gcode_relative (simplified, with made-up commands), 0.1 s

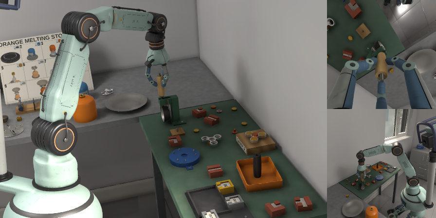R 475 -152 186, 1 0 -100, 48 88 0, 21, tips 0 -19 146, 16 9 146, -16 9 146. Base. Camera -1299 -1098 1050, 79 42 -44, 43 -90 -9

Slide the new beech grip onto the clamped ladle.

G91 G1 X0.0 Y0.0 Z0.0 A0.0 B0.0 C0.0 S7.9
M100 (thumb) 0.0 -6.1 2.0
M100 (index) 8.1 5.1 3.0
M100 (middle) -8.0 4.1 3.0
